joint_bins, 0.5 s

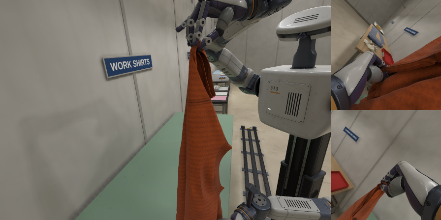R joints 127 1 -81 76 -133 96 -104, 599 69 822, 63 -11 -77, 75 -14 64, 0, tips 15 31 123, 21 45 124, 3 43 124, -12 47 121, -28 88 110. L joints 8 12 -30 92 114 37 -11, 638 129 271, 87 -50 -7, -50 -87 0, 0, tips 14 -39 125, 22 -50 126, 5 -49 126, -12 -47 122, -27 -49 109. Torso joints 900. Base. Camera 804 400 795, -31 -89 -33, -93 36 -11

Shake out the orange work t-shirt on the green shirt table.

128 128 128 128 128 128 128 0 128 128 128 128 128 128 128 128 128 128 128 128 128 128 128 128 128 128 128 128 128 128 0 128 128 128 128 128 128 128 128 128 128 128 128 128 128 128 128 128 128 128
